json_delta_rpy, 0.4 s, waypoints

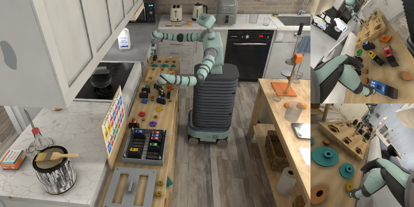R 625 -181 946, 0 0 -100, 20 98 0, 60, tips 13 3 104, 17 75 105, 4 76 105. L 475 531 947, 0 0 -100, -53 85 0, 60, tips 13 -3 104, 17 -75 105, 3 -75 105. Base. Camera 256 2163 2012, 13 -80 -58, -99 -13 -4

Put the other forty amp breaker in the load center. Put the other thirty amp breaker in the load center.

{"right": {"position": {"x": -0.2, "y": 0.6, "z": 0.3}, "rotation": {"roll": -0.1, "pitch": 0.0, "yaw": 0.0}, "thumb": {"thumb_x": 0.2, "thumb_y": 0.1, "thumb_z": 0.0}, "index": {"index_x": 0.0, "index_y": 0.2, "index_z": 0.0}}, "left": {"position": {"x": -0.2, "y": 0.5, "z": -0.2}, "rotation": {"roll": -0.1, "pitch": 0.0, "yaw": 0.0}, "grip": 0.75, "thumb": {"thumb_x": -0.7, "thumb_y": 0.4, "thumb_z": -0.1}, "index": {"index_x": 0.0, "index_y": -0.2, "index_z": 0.0}, "middle": {"middle_x": 0.0, "middle_y": -0.2, "middle_z": 0.0}}, "base": {"forward": 0.0, "left": -60.0, "turn_left": 0.0}}
